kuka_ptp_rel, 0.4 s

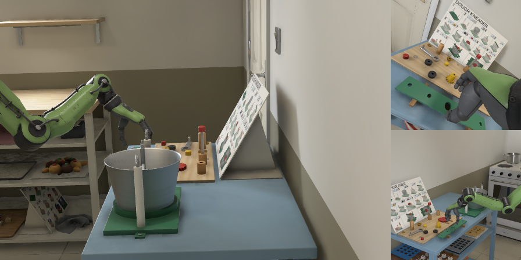R joints 21 30 96 -93 50, 543 -416 79, 1 0 -100, 58 -82 1, 58, tips 15 11 124, 21 83 125, 4 84 125, -12 84 122. Torso joints 697. Base. Camera -759 -1746 571, 75 62 -24, 63 -78 -3

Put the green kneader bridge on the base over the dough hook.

PTP_REL {A1 -0.58, A2 -0.29, A3 -0.90, A4 1.44, A5 0.27}
GRIP(57.4)
